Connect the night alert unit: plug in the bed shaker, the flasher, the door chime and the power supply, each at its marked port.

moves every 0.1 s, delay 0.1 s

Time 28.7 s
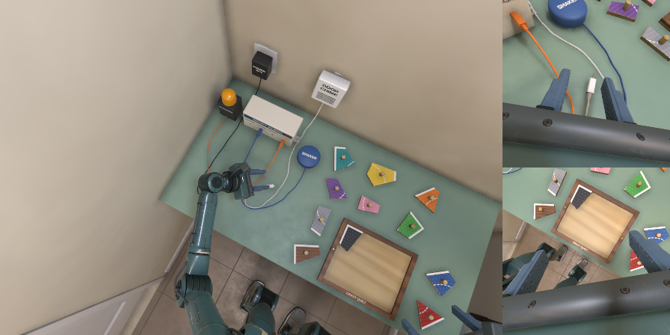C576 R598679210489590542597501524110e656663143 L507747299578560517522499402044e458709216

L494507489500505500500
hold
hold
hold
L503503501500500500479
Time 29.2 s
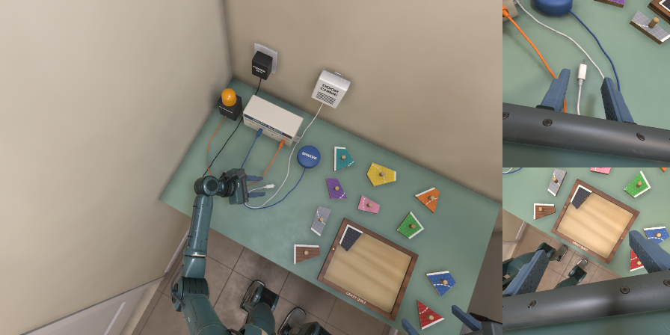C576 R598679210489590542597501524110e656663143 L505749295579560512516499401044e456709214

L507507502500501500500
L512513503
L515516504
L513515504500501500500
L509513503
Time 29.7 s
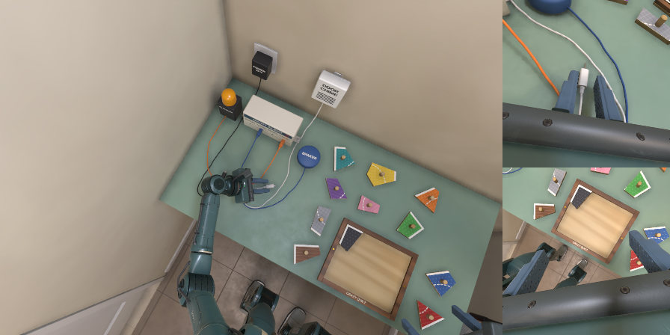C576 R598679210489590542597501524110e656663143 L510755296579560511514499401023e460710216

L506510502
L504508501
L502504500
hold
hold
L500501500499500500477
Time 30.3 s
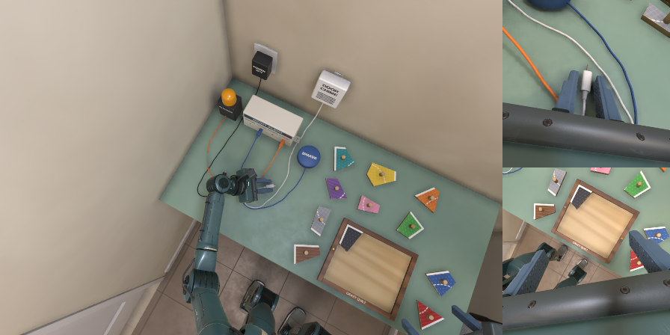C576 R598679210489590542597501524110e656663143 L513759297579560511514499401023e463710218

hold
hold
hold
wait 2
L499496501
L498489504
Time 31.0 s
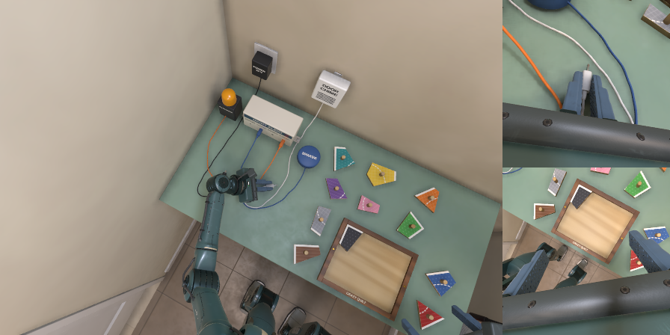C576 R598679210489590542597501524110e656663143 L513759297579560510514499401012e463710218

L495477509
L493469513501499500500
L491471518501496500500
L490479521500492500500
L488488523500488500500
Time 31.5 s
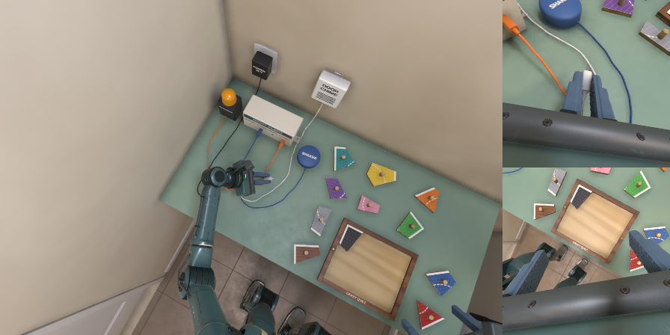C576 R598679210489590542597501524110e656663143 L510748303579561513516499401012e460708221

L488494523500484500500
L488498524500482500500
L487500524500483500500
L486500525500483500500
L486499525500482500500
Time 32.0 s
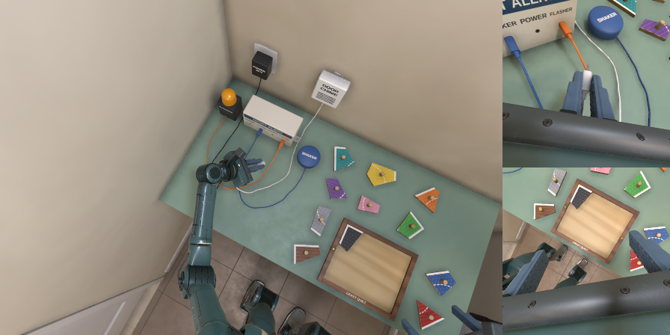C576 R598679210489590542597501524110e656663143 L503744315572561534543499410012e461708222

L486499525501482500500
L486499525501483501500
L486500524500483501500
L486500524500482500500
L486500523500483500500
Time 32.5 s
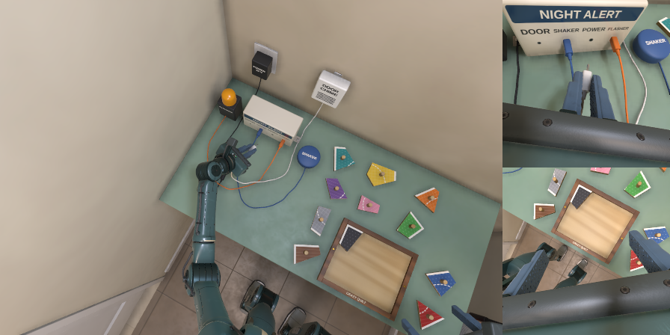C576 R598679210489590542597501524110e656663143 L495744329557561555570499429012e464709223

L486499523500483500500
L488501521500484500500
L491504518500486501500
L496509517500491501500
L501514516
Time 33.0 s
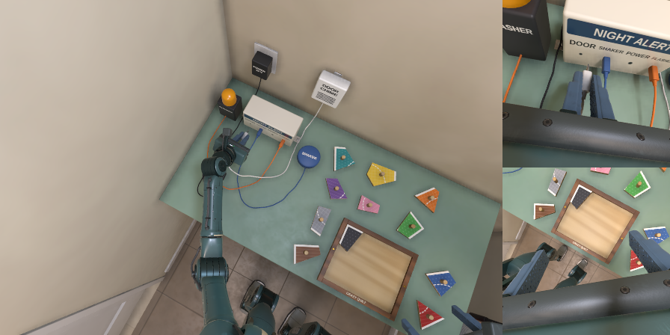C576 R598679210489590542597501524110e656663143 L489745341538561570588499453012e470709227

L503515513
L503511509
L502506504
hold
hold
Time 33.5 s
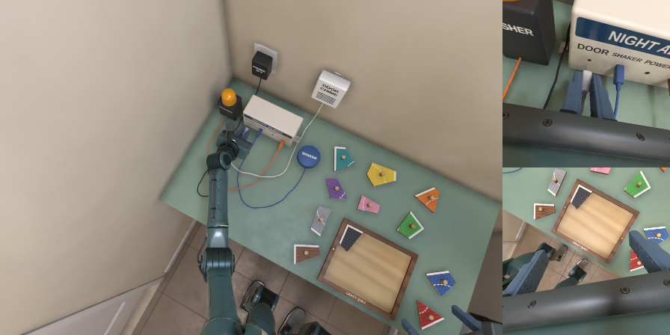C576 R598679210489590542597501524110e656663143 L490751347536561571589500455012e474706234

hold
L502500502
L503500505
L503499506
L503499507
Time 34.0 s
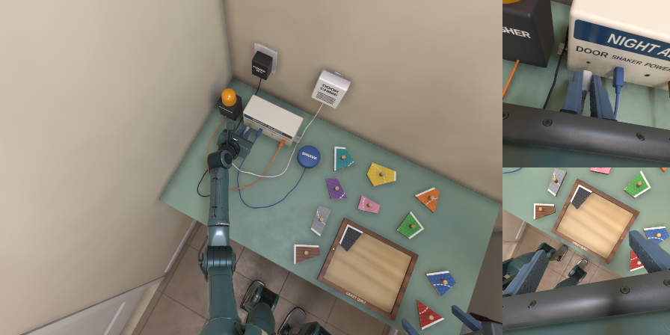C576 R598679210489590542597501524110e656663143 L491751348536561571589500455012e474705235

L504500508
L504500508
L505500510
L505500511
L505500511
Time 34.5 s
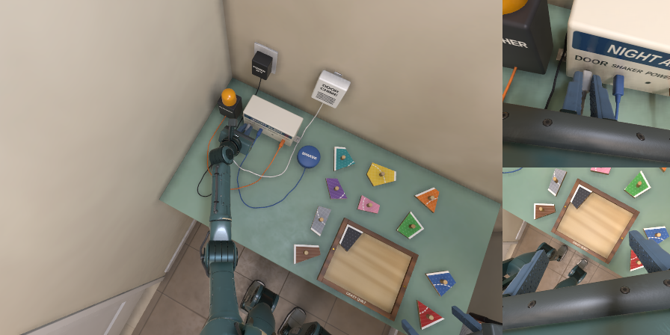C576 R598679209489590542597500524110e656663143 L492751351536562570589499455012e476703238

L505500510
L504500508
hold
L502499504
L501499501
L500499499e496501497
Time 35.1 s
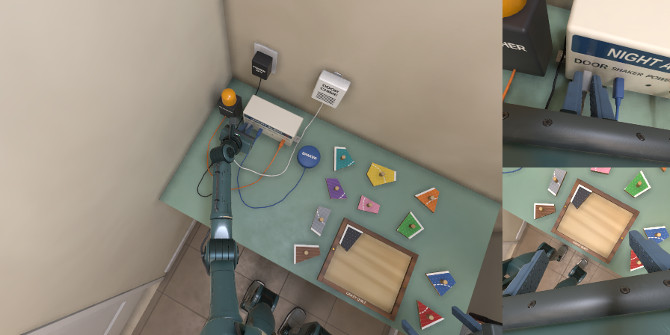C576 R598679209489590542597500524110e656663143 L492751351536562570589500455012e476703239

Le496500498
L500499499
hold
hold
L500499499500500500513
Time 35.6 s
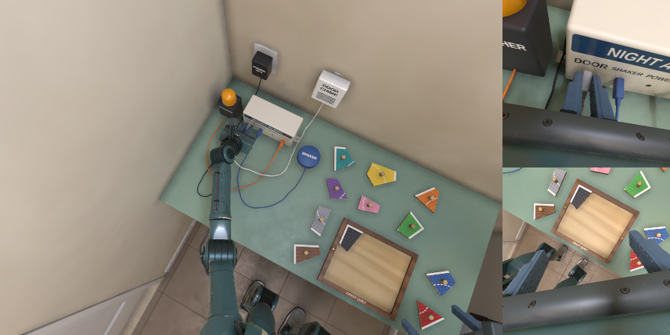C576 R598679210489590542597501524110e656663143 L492751351535561571589500455012e475703239

hold
hold
hold
L499498498
L498494495
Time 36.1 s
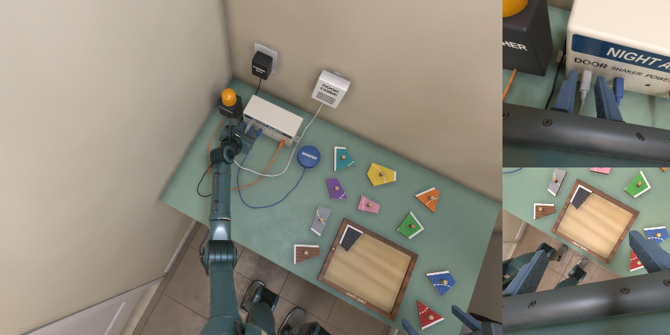C576 R598679210489590542597501524110e656663143 L492751351535561571590500455025e475703238

L496488490500500500519
L493482485
L488483477
L484490468500499499500
L480496461501498499500
